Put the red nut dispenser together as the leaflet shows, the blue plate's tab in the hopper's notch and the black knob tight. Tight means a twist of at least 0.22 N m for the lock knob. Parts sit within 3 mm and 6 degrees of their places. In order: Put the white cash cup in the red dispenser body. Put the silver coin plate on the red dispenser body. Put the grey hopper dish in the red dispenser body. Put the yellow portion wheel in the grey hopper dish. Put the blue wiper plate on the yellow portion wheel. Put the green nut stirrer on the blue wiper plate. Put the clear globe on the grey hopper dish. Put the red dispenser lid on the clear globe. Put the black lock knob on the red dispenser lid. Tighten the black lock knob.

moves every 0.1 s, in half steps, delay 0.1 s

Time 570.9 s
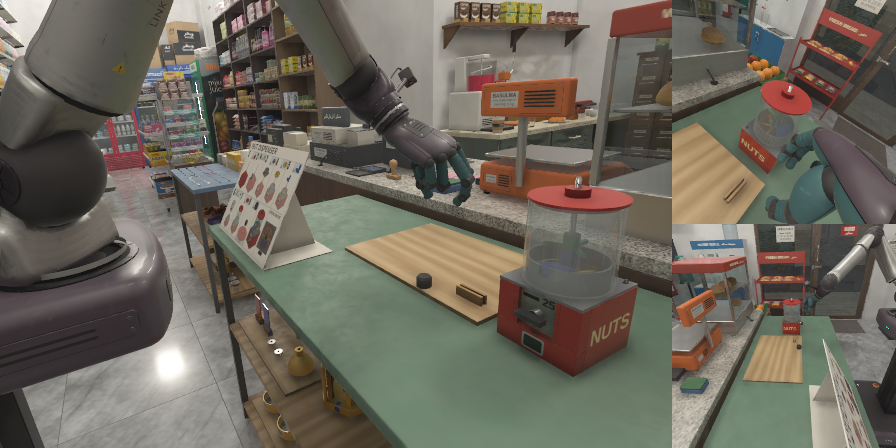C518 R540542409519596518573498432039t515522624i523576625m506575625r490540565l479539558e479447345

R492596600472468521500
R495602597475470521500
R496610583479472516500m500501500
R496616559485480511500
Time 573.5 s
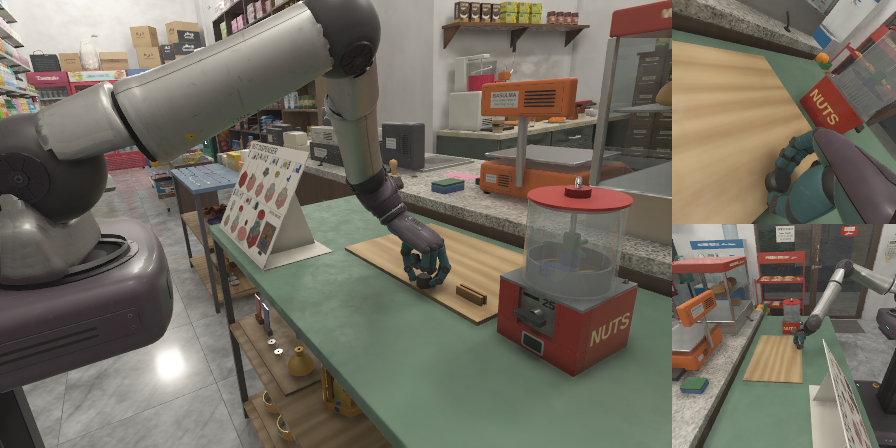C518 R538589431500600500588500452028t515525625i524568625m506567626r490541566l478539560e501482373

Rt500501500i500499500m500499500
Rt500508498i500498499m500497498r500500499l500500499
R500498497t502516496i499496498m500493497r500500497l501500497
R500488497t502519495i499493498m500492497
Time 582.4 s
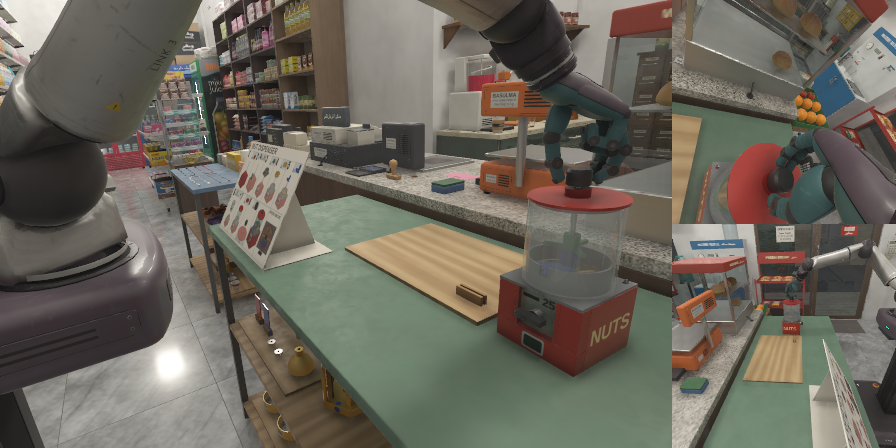C518 R581530385498600499600502505032t514523624i523570625m506571626r490539562l479538556e488463323

R500496500501526498500t502514496i499495498m500493497r500500497l500500497
R497498500500578500500t500507498i500498499m500498499r500500497l501500497e495444579
R500496500500616500500t500510497i500497499m500496499r500500497l501501497
R500494497498636499500t501511497r500500497l501501498
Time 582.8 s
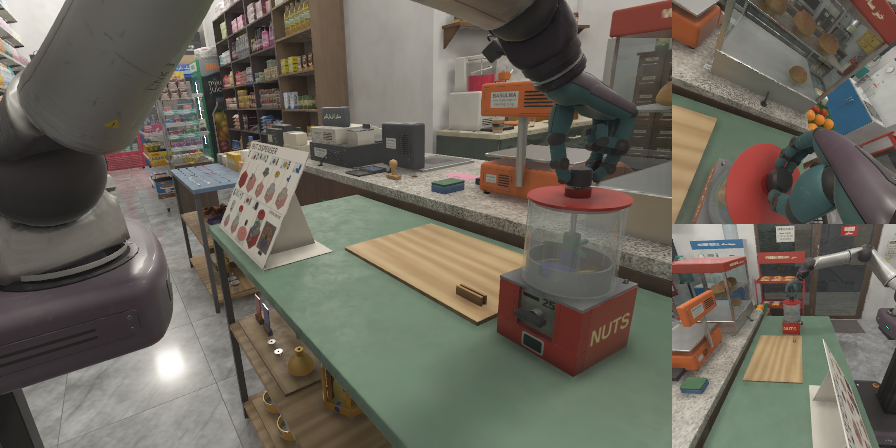C518 R581530384499600500600501508026t515527624i523567624m506568624r490540562l479539556e489465321

R501494498500646497500t502512497i499496499m500494498l500500498
R500494497497650497500r500501497l500500498
R498494499497646497500t503514497i499494499m500492498l500500498
R498494499497640500500r500501498l500501498
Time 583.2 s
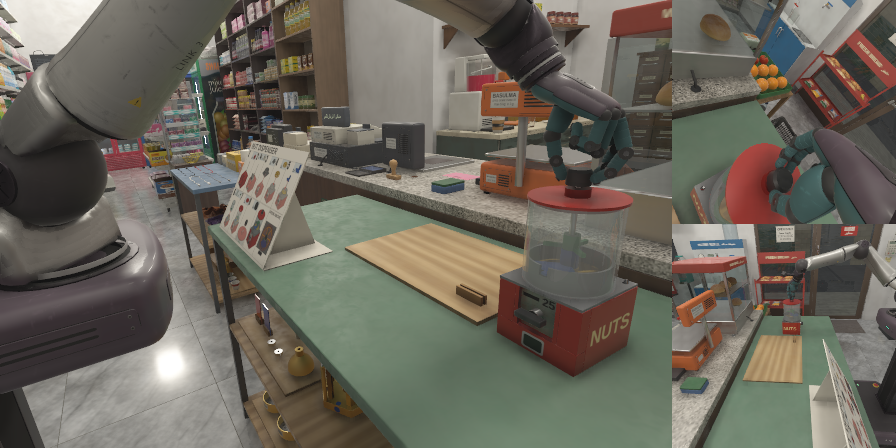C518 R582530384499600501578501437025t514527624i523567624m506568624r490540559l479540554e492462342

R497494497497618500500t503514497i500495500m500494499r500501498
R496496499497578500500t503512497i500497500l500501499
Rt503510498i500498500m499496499r500501499l500501499
Rt503507499i499499500m499496499r500501499
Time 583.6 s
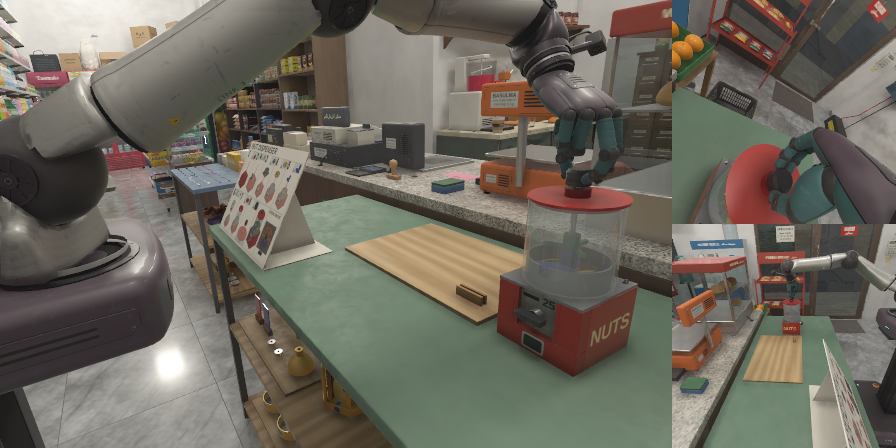C518 R582530384500600500521500402025t514527624i524566625m507568625r490541557l478541552e500474361

Rt502504499i499499499m500497499r499502500
R497496497500502500500t501503499i500500499m500498499r499501501l500500501
Rt501502499m500499499r500500501
R496498499500498500500t500501500i500500501m500499500
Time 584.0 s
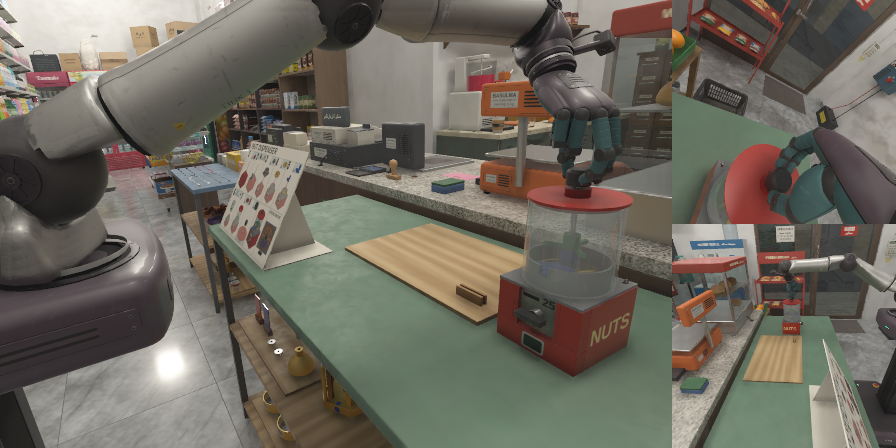C518 R582530384500600500515500401027t516526624i524568625m506568625r490543557l478541552e500475363

R496498499500492500500t500500501i500500501m500501500r501499499l500500499
R498498499500460500500t500498500i500502500m500503500r500500499
R498498499500420500500t500497500i500503500m500503500
R497500497500384500500
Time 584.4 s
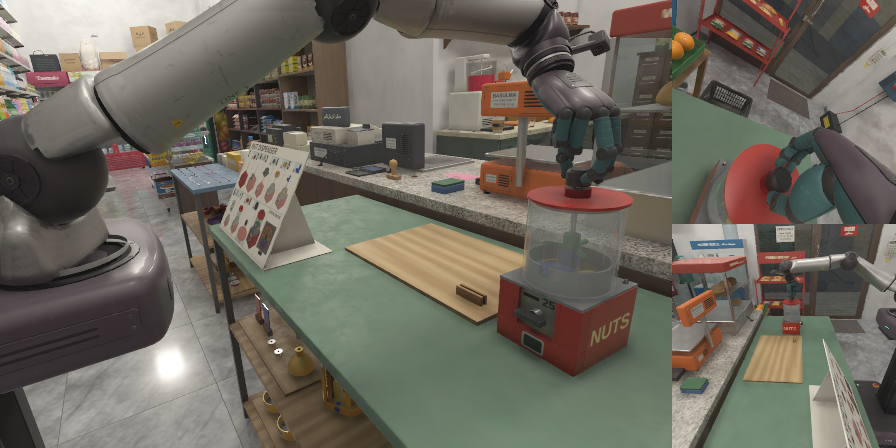C518 R582530384500600499526499403030t516525625i524569625m506570625r490542556l478541551e500474361

R494498498502364501500l501500501
R496500499502354501500r500499502l501499503
R494498501503350500500t499500500r500498506
R496498502501352498500l501497504
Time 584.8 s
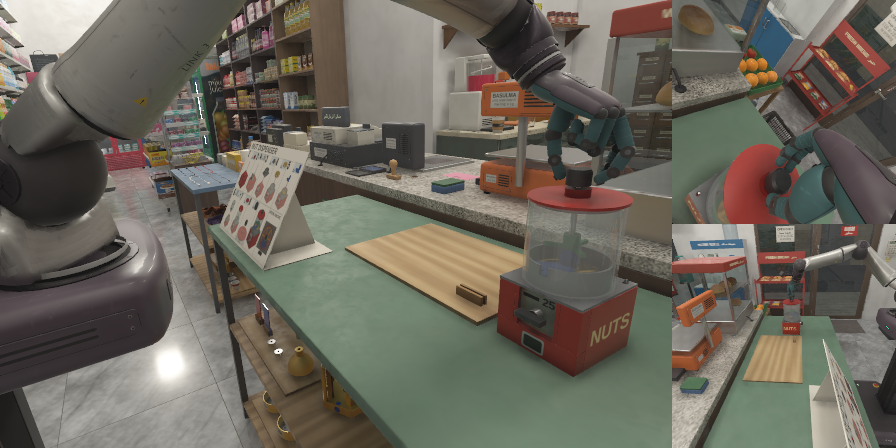C518 R582530384499600499584501446034t516522625i524571626m506571625r490542557l478541553e492461343

R496498502501356498500l500499505e487552352
R497496500503380497500t500502500i500498500m500499500r500500505l500499505e506586367
R500496497t500508499i500496499m500497499r500500503l500500503
R501494496503488497500t500502500i500498500m500499500r500500503l501500502
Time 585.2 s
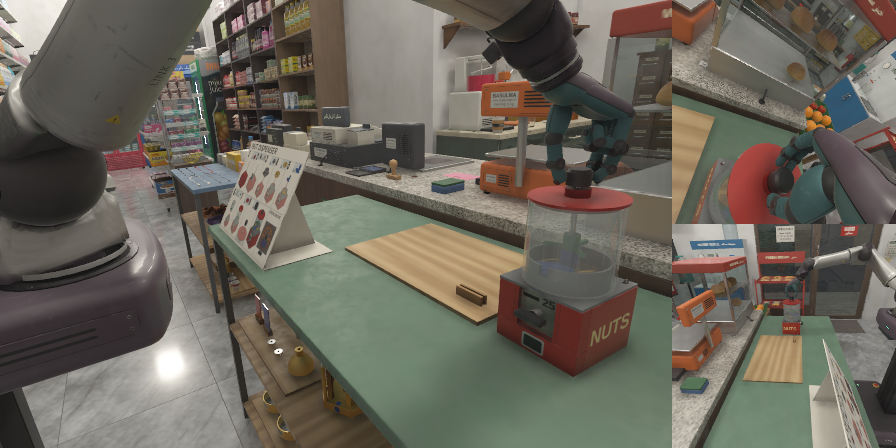C518 R581530385499600499598501518032t515523625i524570626m506571625r490540564l478539558e489465321

R498496499501550498500t500508498i500496499m500496499r500501500l501500500e493458549
R499498502500596500500t500513497i499494499m500494499r500500497l501500497
R497498500500626500500t501515496i499493498m500494498l501500497
R500496500500640497500m500494498r500500497
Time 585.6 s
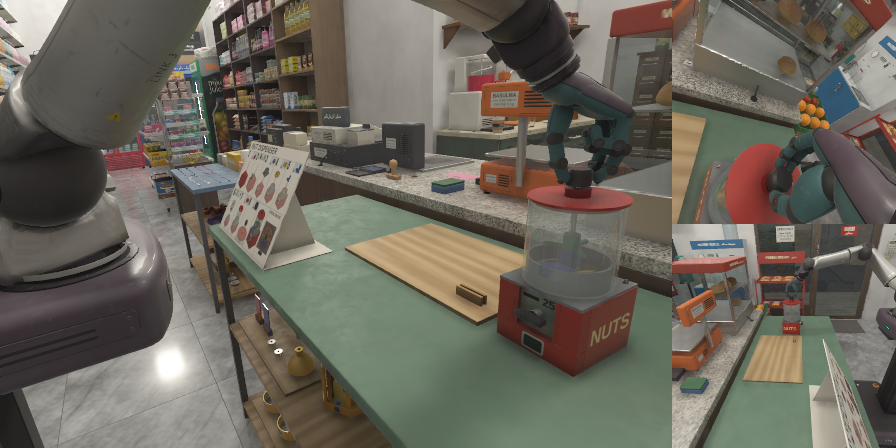C518 R581530384499600500600501493025t514527624i524567625m506568625r490540564l479539558e489464322

R500496497500648497500t503512497r500500497l501500497
R500494497497648497500t503510498i499495499m500495499
R498494499498644499500i499496500r500500497
R498494499497634500500t503509498i500497499m500497499l500500498
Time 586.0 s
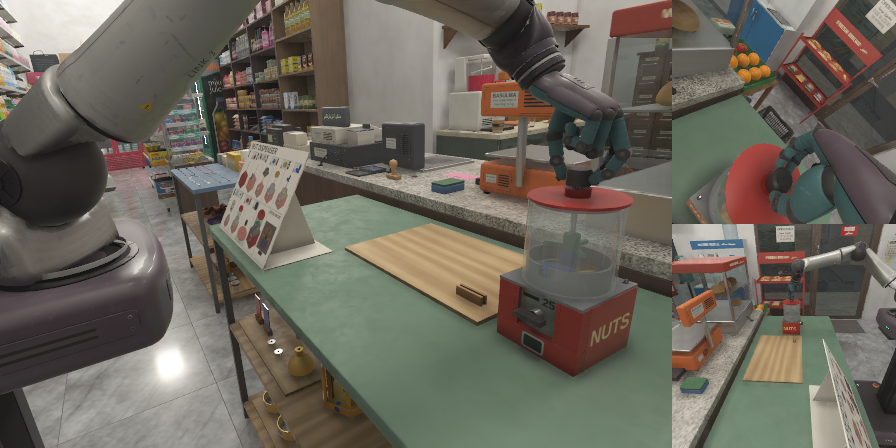C518 R582530384500600501565501424025t514526624i523566625m506567625r491540560l480539554e493463344

R496496499497600500500t501504499i500499499m500499499r500500499l500500499
R496496499497554500500t501500500i500501500m500501500r500500501l500500501
R496496499498490499500t500497500i500503500m500502500
R497498497500432500500
